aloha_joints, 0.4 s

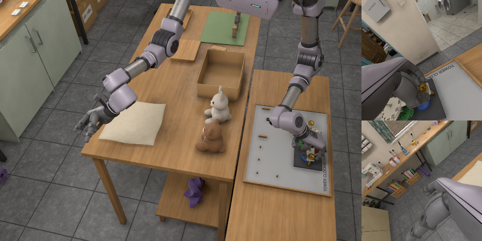R joints 48 -1 53 140 68 -34, 774 -276 354, 87 -8 -49, -31 -86 -40, 96, tips 15 -12 123, 26 105 124, 5 106 125, -16 106 122, -40 102 103. L joints -18 9 91 -25 -93 122, 230 436 91, 0 3 -100, 46 -89 -3, 29, tips 15 -25 124, 22 -70 125, 5 -69 125, -11 -40 66, -27 -38 59. Torso joints 675. Base. Camera 1211 526 1305, -53 -41 -74, -56 83 -6
[-0.306, 0.153, 1.595, -0.441, -1.624, 2.130, 0.30, 0.015, -0.025, 0.124, 0.022, -0.070, 0.125, 0.005, -0.069, 0.125, -0.011, -0.040, 0.066, -0.027, -0.038, 0.059, 0.838, -0.023, 0.926, 2.437, 1.195, -0.597, 1.00, 0.015, -0.012, 0.123, 0.026, 0.105, 0.124, 0.005, 0.106, 0.125, -0.016, 0.106, 0.122, -0.040, 0.102, 0.103, 0.675, 0.000, 0.000, 0.000]

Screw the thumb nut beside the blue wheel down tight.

[-0.148, 0.217, 1.489, -0.131, -1.929, 2.574, 0.30, 0.015, -0.025, 0.124, 0.022, -0.070, 0.125, 0.005, -0.069, 0.125, -0.011, -0.040, 0.066, -0.027, -0.038, 0.059, 0.837, -0.022, 0.927, 2.438, 1.196, -0.598, 1.00, 0.015, -0.012, 0.123, 0.026, 0.105, 0.124, 0.005, 0.106, 0.125, -0.016, 0.106, 0.122, -0.040, 0.102, 0.103, 0.675, 0.000, 0.000, 0.000]
